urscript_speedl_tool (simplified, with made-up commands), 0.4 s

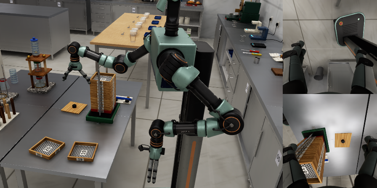R -401 771 1663, 1 100 0, -97 1 25, 126, tips 0 -92 134, 12 90 136, -12 91 136. L 104 923 1011, 0 100 0, 21 0 98, 126, tips 0 75 145, 12 -74 147, -12 -74 147. Base. Camera 1085, 2 45 89, 100 -4 0

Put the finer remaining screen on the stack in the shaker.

right: speedl(in_tool([0.124, -0.089, 0.173, -0.02, -0.01, 0.21]), a=5)
right: rq_move(0)
right: set_thumb([0.000, 0.000, 0.000])
right: set_index([0.000, 0.000, 0.000])
right: set_middle([0.000, 0.000, 0.000])
left: speedl(in_tool([0.000, -0.001, 0.000, 0.00, 0.00, 0.00]), a=5)
left: rq_move(0)
left: set_thumb([0.000, 0.000, 0.000])
left: set_index([0.000, 0.000, 0.000])
left: set_middle([0.000, 0.000, 0.000])
set_base([0.000, 0.000, 0.000])
